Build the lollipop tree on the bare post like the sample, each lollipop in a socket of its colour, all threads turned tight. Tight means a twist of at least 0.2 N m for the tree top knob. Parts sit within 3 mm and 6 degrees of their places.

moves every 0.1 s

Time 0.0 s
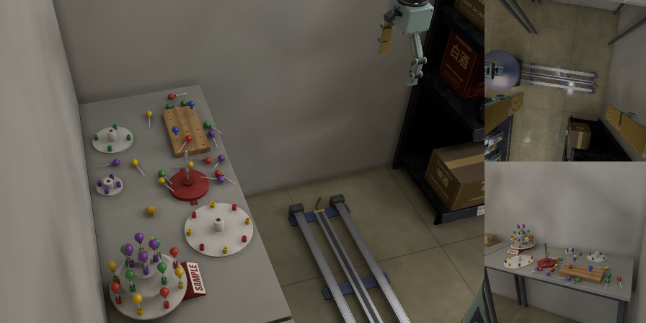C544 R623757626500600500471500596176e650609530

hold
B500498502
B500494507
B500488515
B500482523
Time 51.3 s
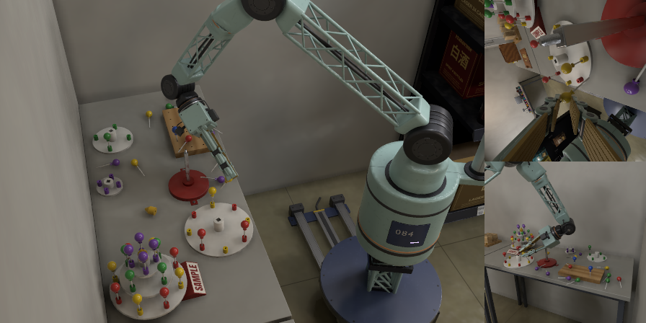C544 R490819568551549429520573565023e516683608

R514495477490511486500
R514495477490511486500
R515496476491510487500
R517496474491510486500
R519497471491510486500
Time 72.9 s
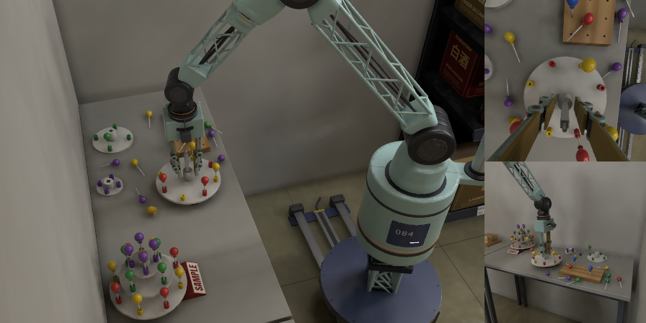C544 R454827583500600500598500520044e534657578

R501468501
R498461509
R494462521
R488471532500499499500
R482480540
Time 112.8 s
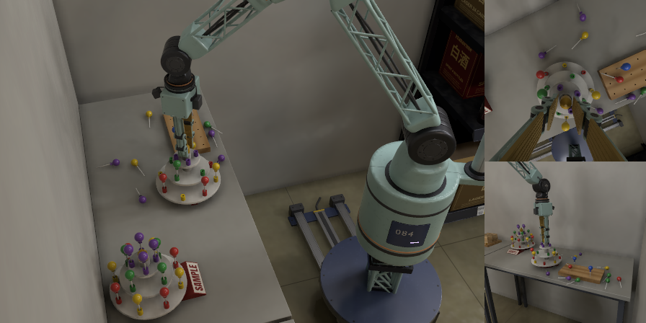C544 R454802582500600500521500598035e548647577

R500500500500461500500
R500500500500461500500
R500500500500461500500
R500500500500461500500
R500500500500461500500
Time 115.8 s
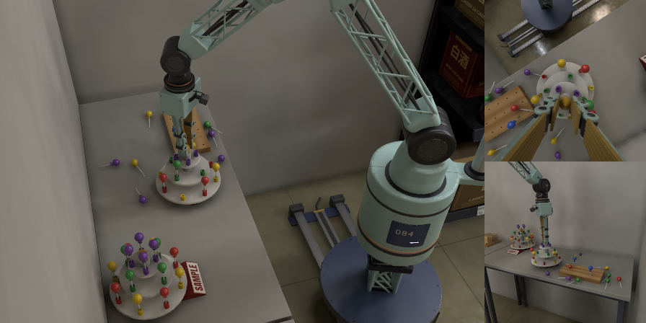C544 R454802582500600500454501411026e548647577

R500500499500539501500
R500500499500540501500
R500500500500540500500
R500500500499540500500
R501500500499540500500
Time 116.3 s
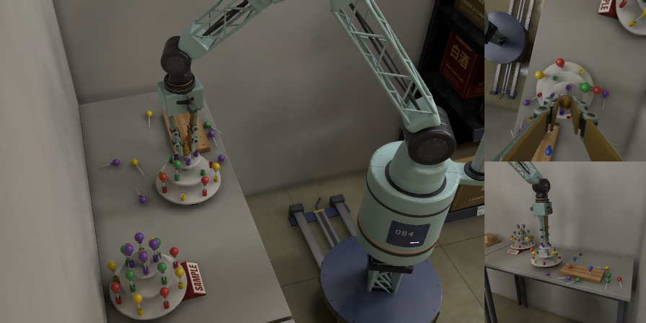C544 R454802582500600500405500468026e548647577

R501500500500539500500
R501500500500539500500
R501500500500539500500
R501500500500539500500
R501500500500540500500
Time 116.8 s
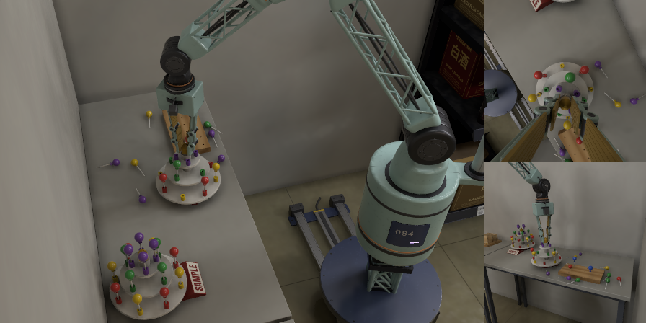C544 R453802582500600500409500541026e548647577

R502500500500540500500
R502500500500539500500
R502500500500539500500
R502500500500540500500
R502500500500540500500
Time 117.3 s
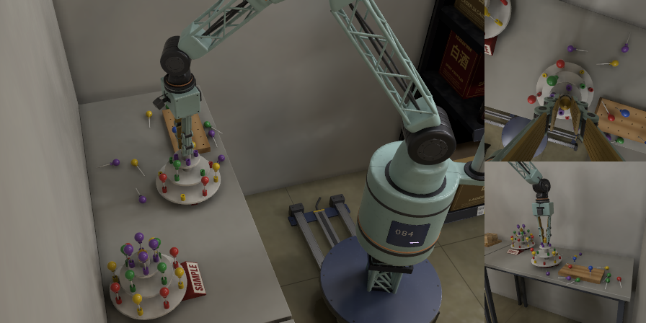C544 R453802583500600500464500593026e548647577

R502500499500539500500
R502500499500539500500
R502500499500539499500
R502500499499539499500
R502500499499539500500
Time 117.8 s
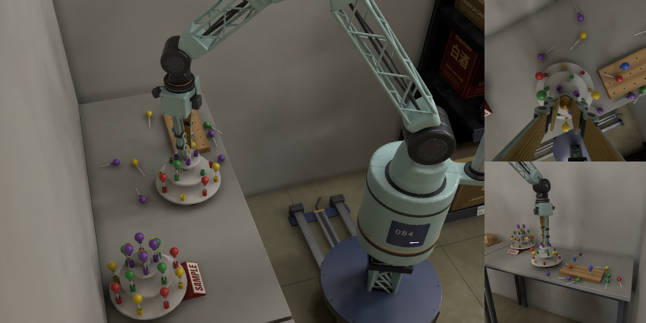C544 R453802583499600500537500593026e548647577

R502500499500540500500
R502500498499540499500
R502500498499539499500
R502500498499539499500
R502500498499539500500
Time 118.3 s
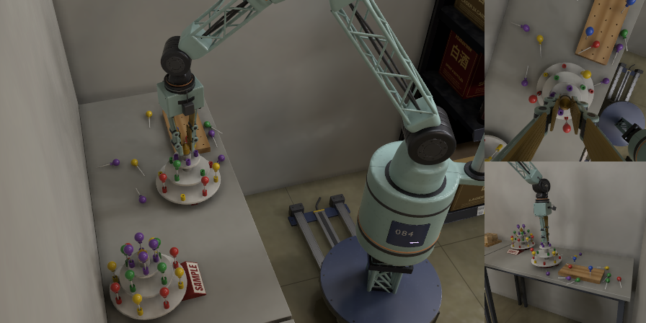C544 R454802583500600501591500541026e548647577

R502500498499540500500
R501500498499540500500
R501500498499539500500
R501500498499539500500
R501500498499539500500
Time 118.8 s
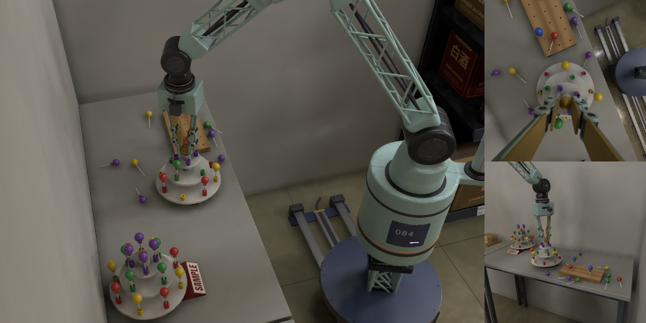C544 R454802583500600501594500467026e548647577

R501500498499539500500
R501500498499540500500
R501500498499540500500
R500500498499539500500
R500500498500537500500
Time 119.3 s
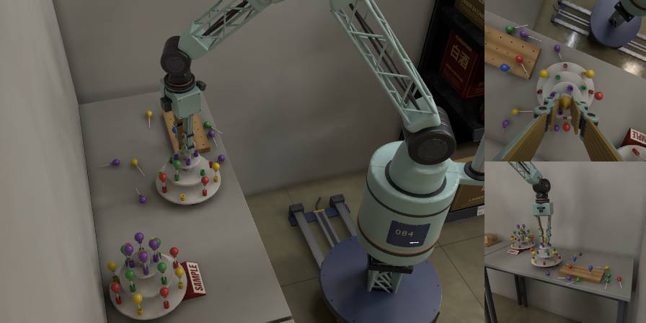C544 R454802583500600500545500411026e548647577

R500500498500534500500
R500500498499524500500
R500500498500510501500
hold
R500500499499500500500
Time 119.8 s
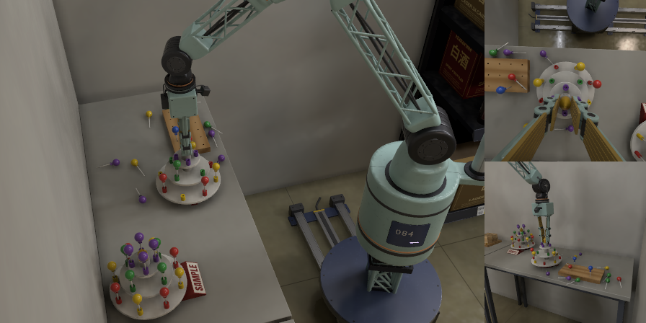C544 R454802583500600500518501402026e548646577

hold
R500500499500499500510
R500500498500499500509
hold
hold
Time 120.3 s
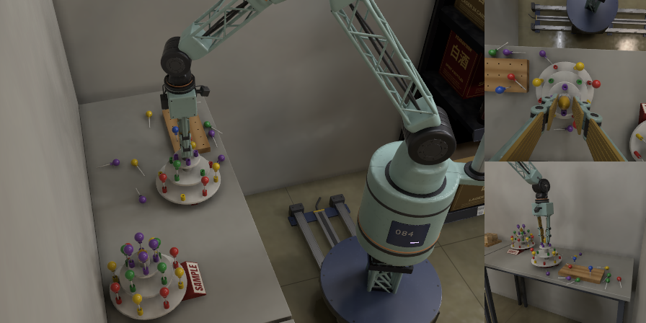C544 R454802582500600500519500402035e548647576

hold
R500500500500489500500
R500500500500473500500
R500500500500463500500
R500500501500461500500
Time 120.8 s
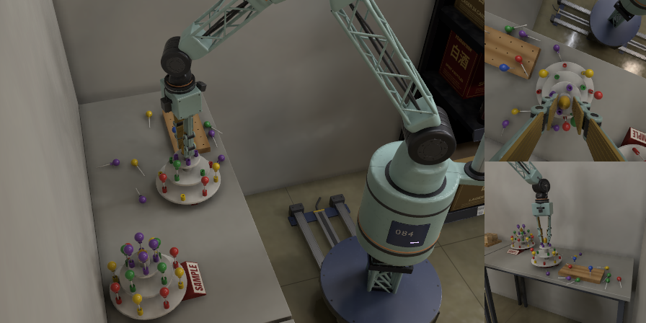C544 R454802582500600500558500418035e548647577

R500500500500461500500
R500500500500461500500
R500500500500460500500
R500500500500460500500
R500500500500461500500
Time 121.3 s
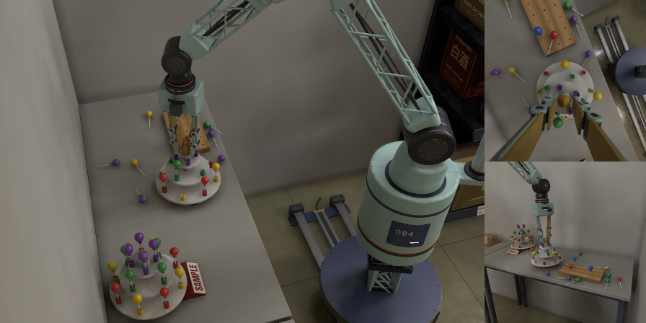C544 R454802582500600500598500481035e548647577

R500500500500461500500
R500500500500461500500
R500500500500461500500
R500500500500461500500
R500500500500461499500
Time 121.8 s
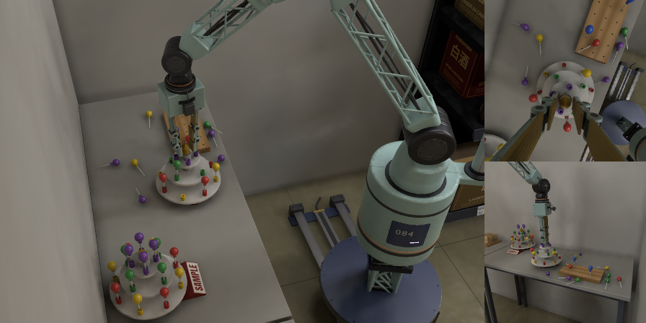C544 R454802582500600500584500554035e548646577

R500500500500461500500
R500500500500461500500
R500499500500460500500
R499500500500460500500
R500500500500461500500
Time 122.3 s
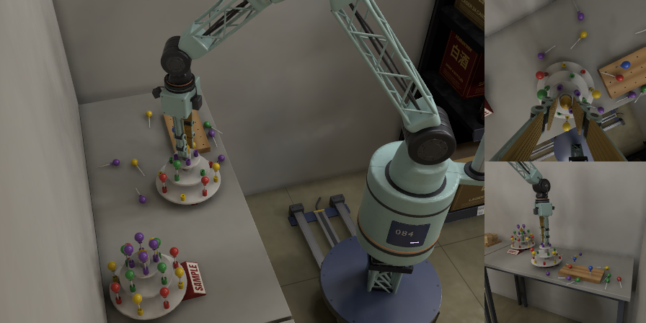C544 R454802582500600500523500597035e548647577

R500500500500461500500
R500500500500461500500
R500500500500461500500
R500500500500461500500
R500501500500461500500
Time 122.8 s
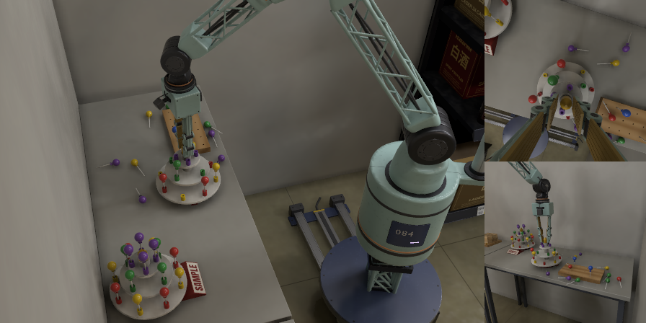C544 R454802582500600500450500587035e548647577

R500500500500461500500
R500500500500461500500
R501500500500460500500
R501500500500460500500
R500500500500461500500
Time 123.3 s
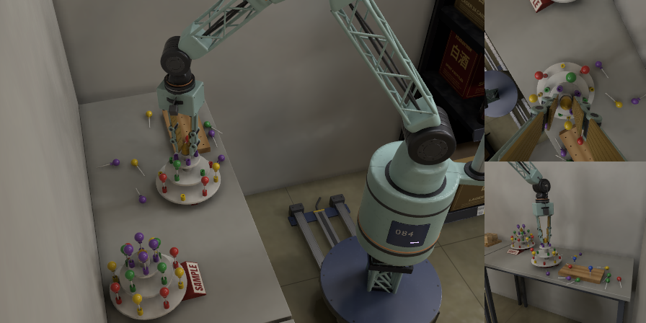C544 R454802582500600500404500528035e548647577

R500500500500461500500
R500500500500461500500
R500500500500461501500
R500500500500461501500
R500500500500461500500
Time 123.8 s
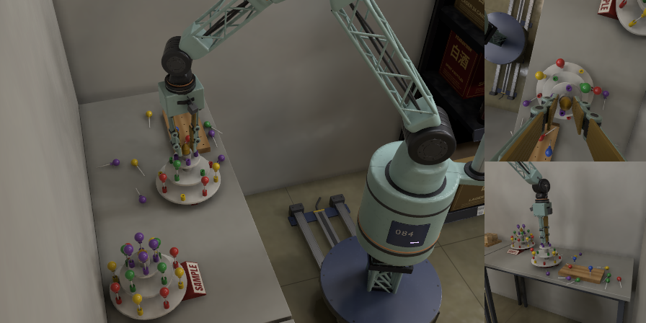C544 R454802582500600500411500454035e548646577

R499500500500461500500
R499500500500461500500
R500500500500462500500
R500500500500464500500
R500500500500471500500
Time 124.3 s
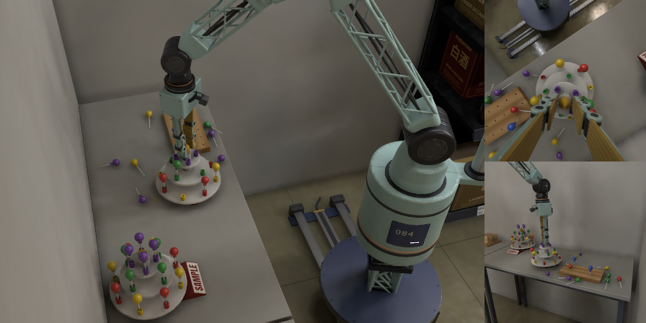C544 R454802582500600500463500407035e548647577

R500500500500485500500
R500500500500496500500
hold
R500500500500500500465
hold
hold
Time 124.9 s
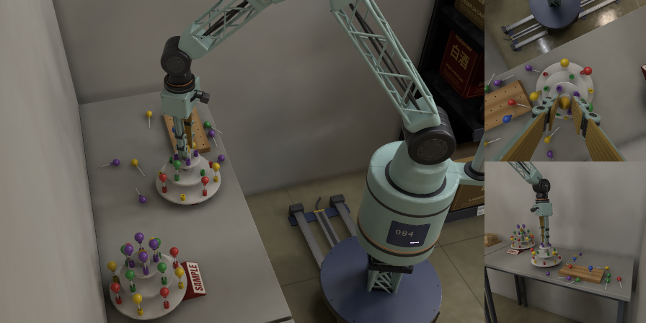C544 R454802583500600500472500404027e548647577

hold
hold
hold
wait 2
R500500499500517500500
R500500499500534500500
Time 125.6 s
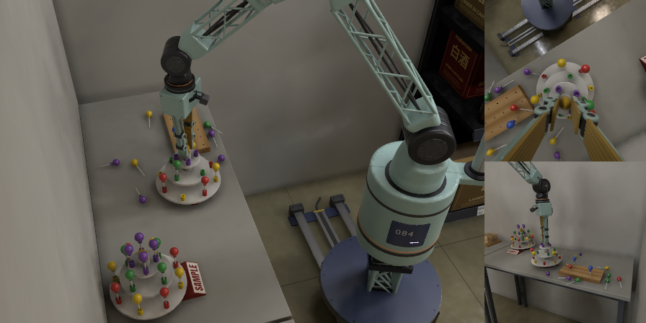C544 R454802582500600500455500411026e548647577

R500500499500540500500
R500500499500540500500
R500500499500540500500
R500500500500540500500
R501500500500540500500
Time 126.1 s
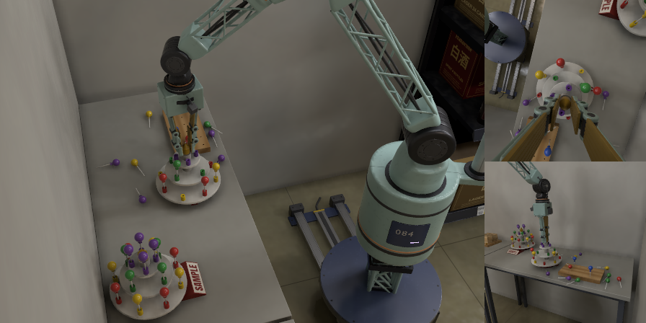C544 R454802582500600500406500467026e548647577

R501500500500540500500
R501500500500540500500
R501500500500540500500
R501500500500540500500
R501500500500540500500
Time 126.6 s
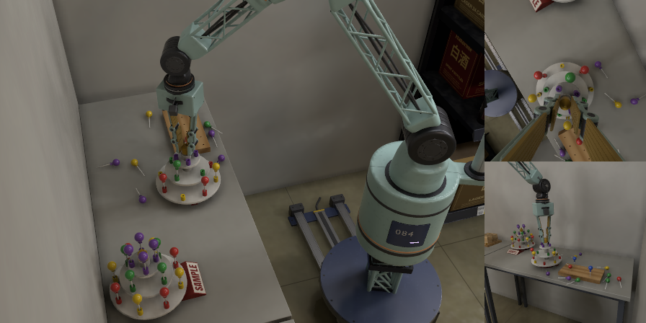C544 R453802582500600500409500541026e548647577

R502500500500540500500
R502500500500540500500
R502500500500539500500
R502500500500539500500
R502500500500540500500
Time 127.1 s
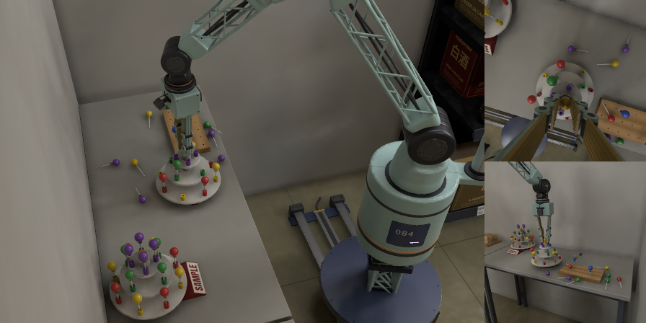C544 R453802583499600500463500593026e548647577

R502500499500540499500
R502500499500540499500
R502500499500540499500
R502500499500539500500
R502500499500539500500
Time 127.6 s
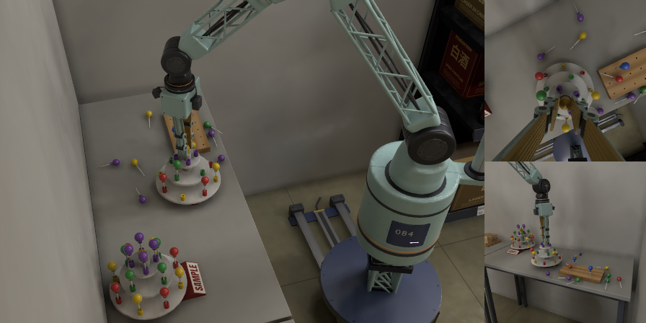C544 R453802583499600501537500593026e548647577

R502500499499540499500
R502500498499540499500
R502500498499540499500
R502500498499540500500
R502500498499539500500
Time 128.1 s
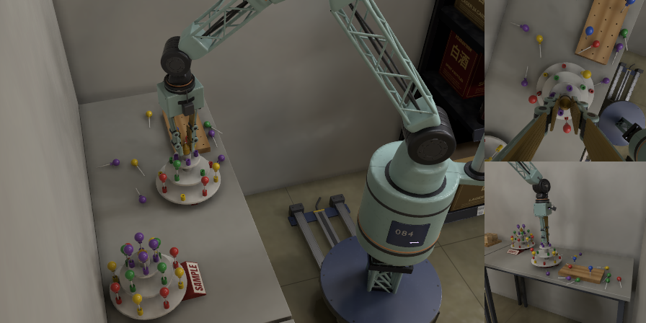C544 R454802583500600501591500541026e548647577

R502500498499539500500
R501500498499540500500
R501500498499540500500
R501500498499540500500
R501500498499540500500
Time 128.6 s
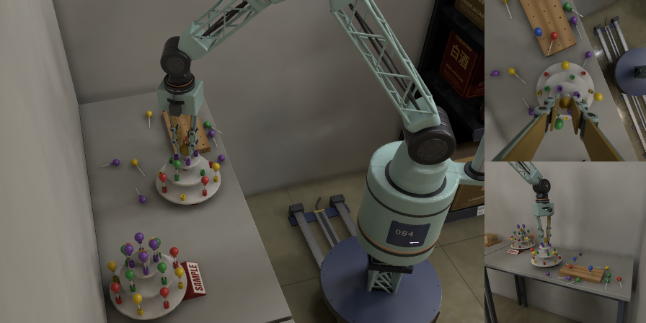C544 R454802583500600501594500466026e548647577

R501500498499539500500
R501500498499539500500
R501500498499540500500
R500500498500540500500
R500500498500537500500
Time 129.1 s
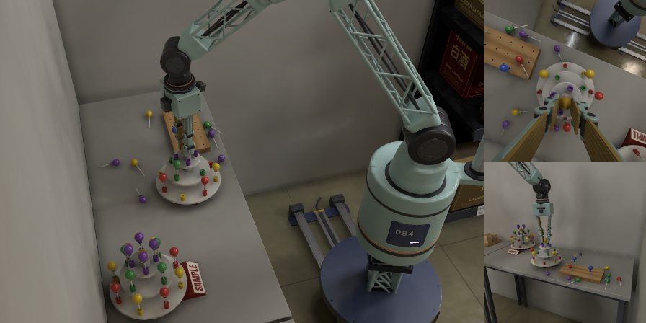C544 R454802583501600501545500411026e548647577

R500500498500534501500
R500500498500524501500
R500500498500511500500
hold
hold
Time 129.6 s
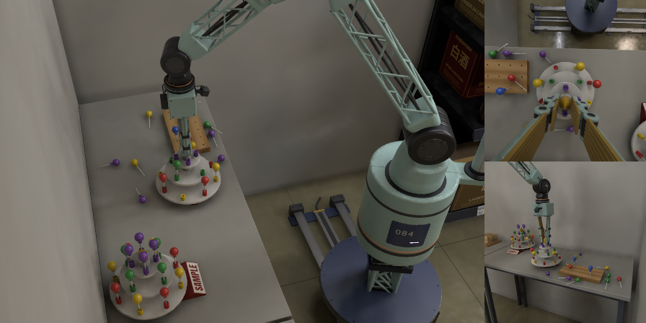C544 R454802583500600501517500402026e548647577

R500500499499499501510
R500500499499499500509
R500500499500500500500
hold
R501499500500496500500
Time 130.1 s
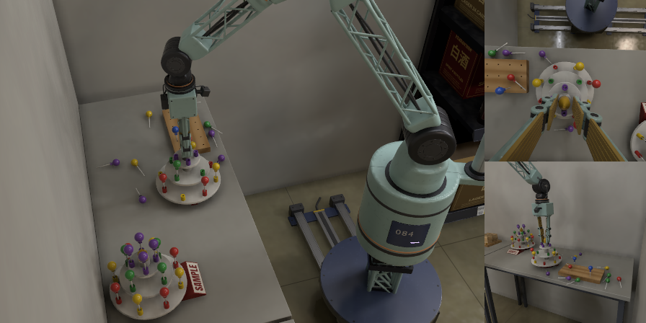C544 R454802582500600500518500402035e548647577

R500500500500481500500
R500500500500467500500
R500500500500461500500
R500500500500460500500
R500500500500460500500
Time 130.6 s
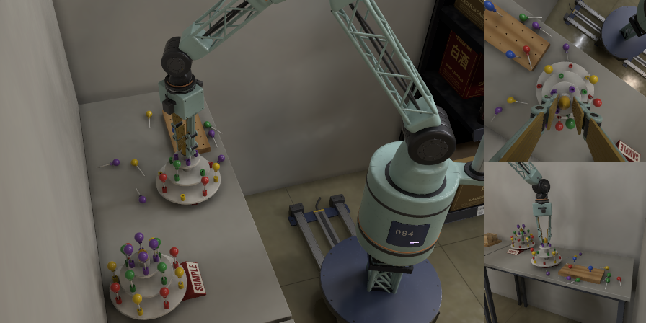C544 R454802582500600500574500433035e548647577

R499500500500461500500
R499500500500461500500
R500500500500461500500
R501500500500460500500
R500500500500460500500
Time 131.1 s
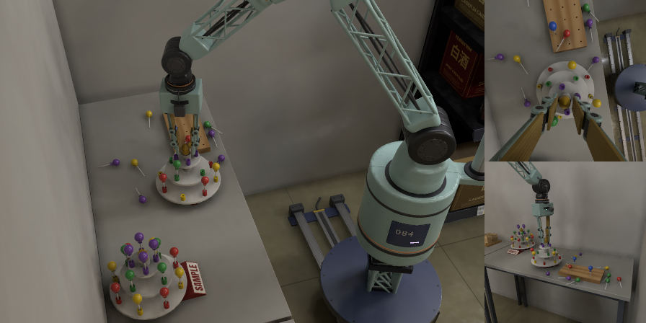C544 R454802582500600500600500503035e548647577

R500500500500461500500
R500500500500461500500
R500500500500461500500
R500500500500461500500
R500500500500460500500
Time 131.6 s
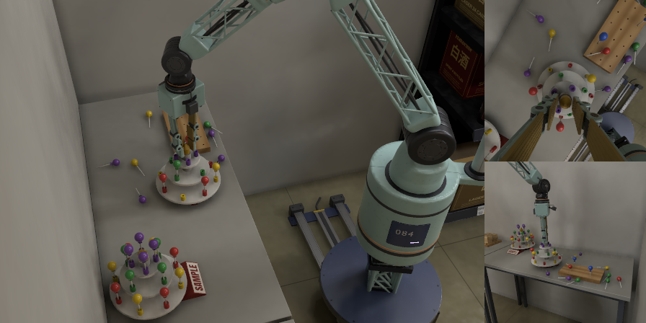C544 R454803582500600500570500571035e548647577

R500500500500461500500
R500500500501461500500
R500500500501461500500
R500500500500461500500
R500500500500461500500
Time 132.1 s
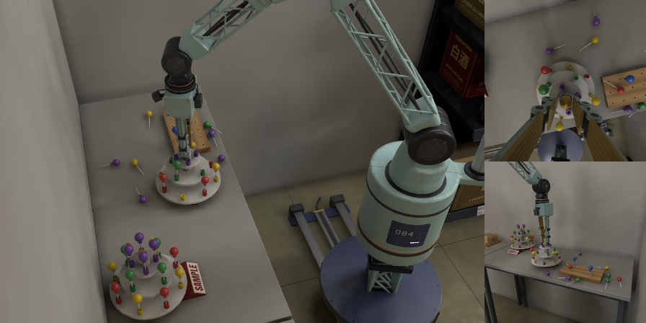C544 R454803582500600500501500600035e548647577

R500500500500460500500
R500499500500460500500
R500500500500461500500
R500500500500461500500
R500500500500461500500
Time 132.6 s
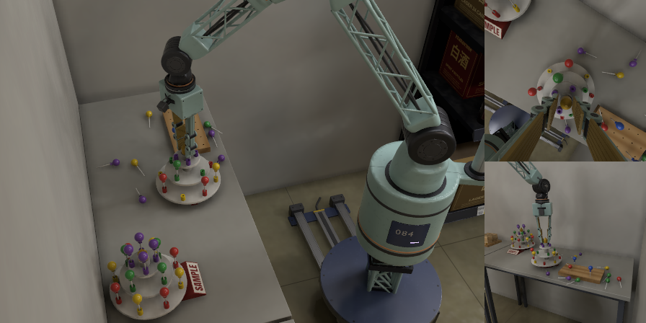C544 R454802582500600500431500573035e548647577

R500500500500461500500
R500500500500461500500
R500500500500460500500
R500500500500461500500
R500500500500461500500
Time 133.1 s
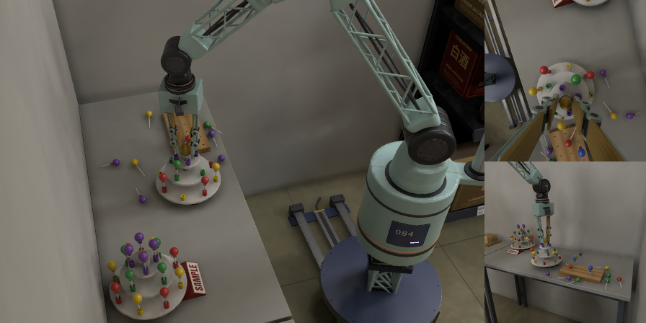C544 R454802582500600500400500506035e548647577

R500500500500461500500
R500500500500460500500
R500500500500460500500
R500500500500461500500
R500500500500461500500
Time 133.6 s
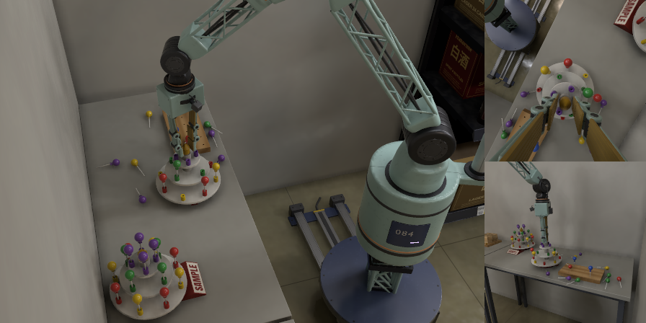C544 R454802582500600500424500435035e548647577

R500501500500461500500
R500500500500463501500
R500500500500466501500
R500500500500478500500
R500500500500492500500
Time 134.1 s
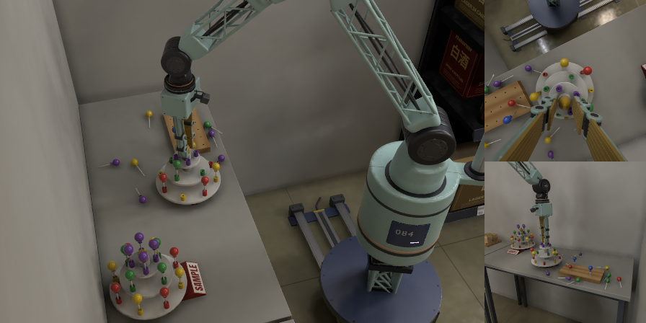C544 R454803582500600500471500404035e548647577

R500500500500499500500
R500499500500500500465
hold
hold
hold
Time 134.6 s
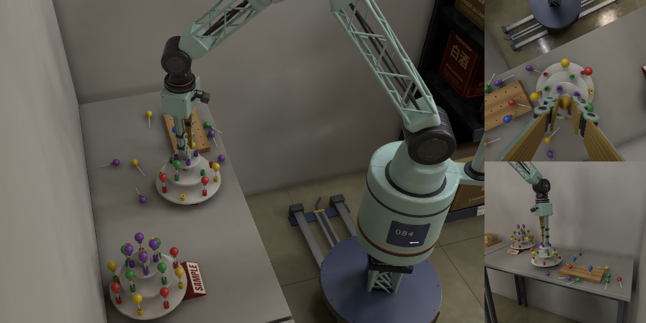C544 R454802583500600500472500404026e548647577

hold
hold
R500500499500517500500
R500501499500534500500
R500501499500540500500
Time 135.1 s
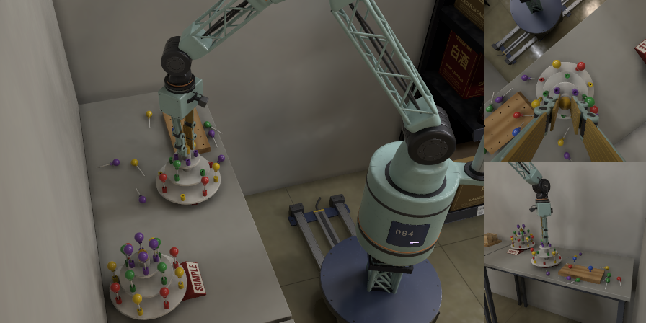C544 R454802582500600500442500418026e548647577

R500500500500540500500
R500500500500540500500
R500500500500540500500
R500500500500540500500
R500501500500539500500
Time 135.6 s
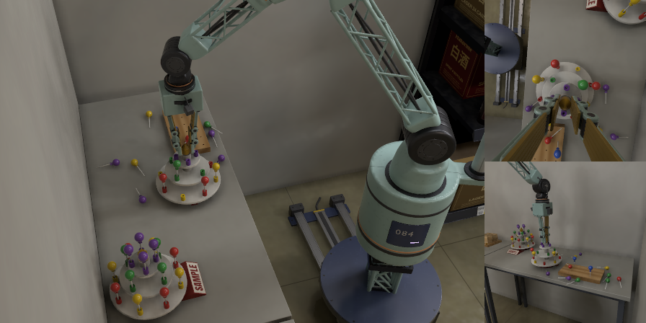C544 R454802582500600500402500482026e548647577

R501501500500539500500
R501501500500539500500
R501501500500539500500
R501500500500540500500
R502500500500540500500
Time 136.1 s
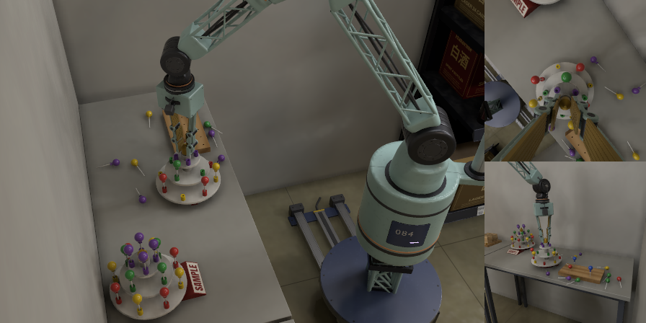C544 R453802582500600500417500555026e548647577

R502500500500539500500
R502500500500539500500
R502500500500540500500
R502500500500540500500
R503500500500539499500
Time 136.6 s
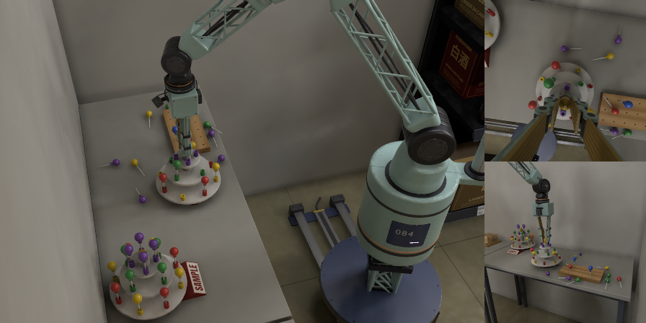C544 R453802583499600500478500598026e548647577

R503500499500539499500
R503500499500539499500
R503500499499539499500
R503501499499539499500
R503501499499540499500
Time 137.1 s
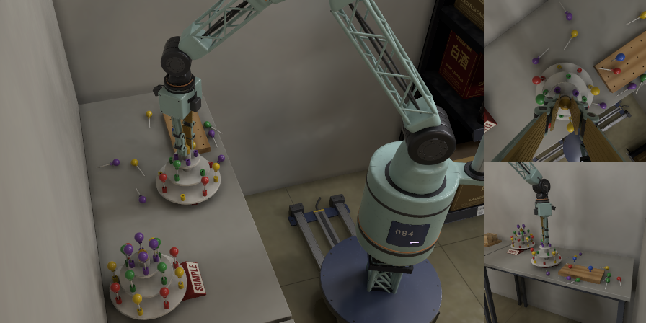C544 R453802583499600501551500586026e548647577

R502501498499540499500
R502501498499539499500
R502500498499539500500
R502500498499540500500
R502501498499540500500
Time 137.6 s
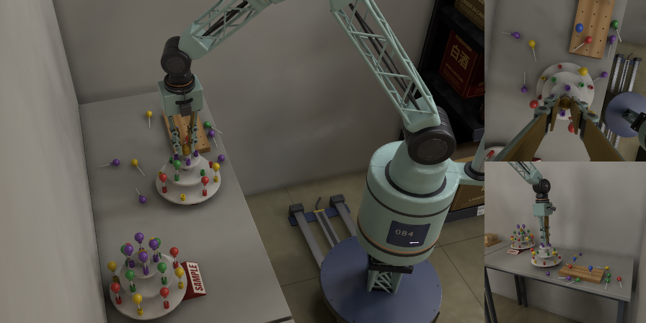C544 R454802583500600501597500526026e548647577

R502501498499539500500
R501501497499539500500
R501501497499539500500
R501501497499539500500
R501501498499540500500
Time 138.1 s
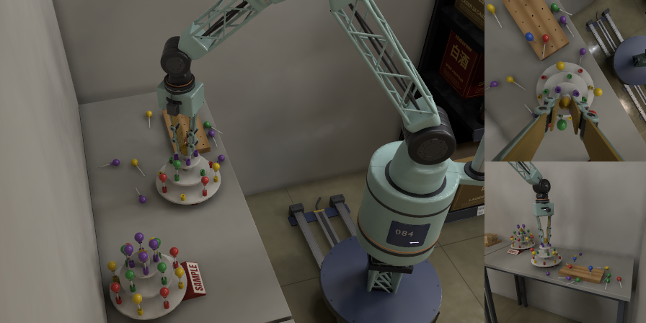C544 R454802583500600501588500452026e548647577

R501501498499540500500
R500501498499539500500
R500501497499539500500
R500501498500537501500
R500500498500534501500
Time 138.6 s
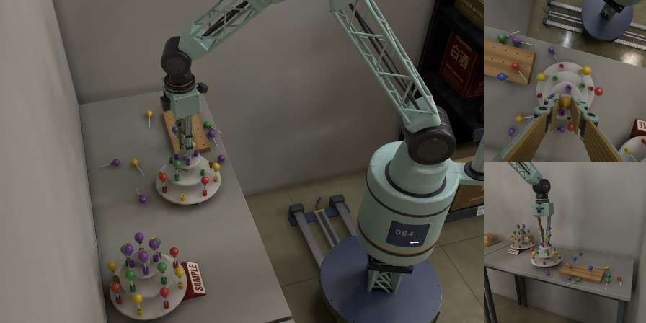C544 R454803583500600501533501405026e548647577

R500500498499524500500
R500500498499510500500
hold
hold
R500500498500500500510
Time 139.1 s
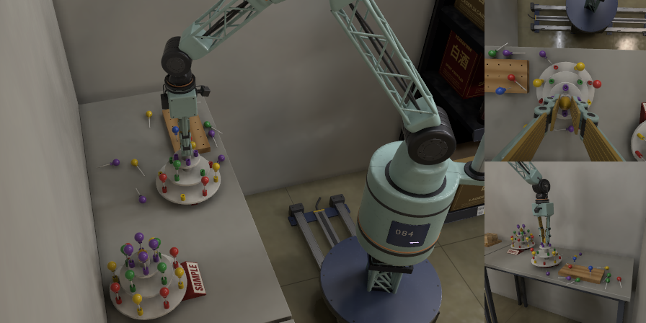C544 R454803583500600500517500402026e548647577

R500500499500500500509
R500500499499499500500
hold
hold
hold
R499500500500496500500
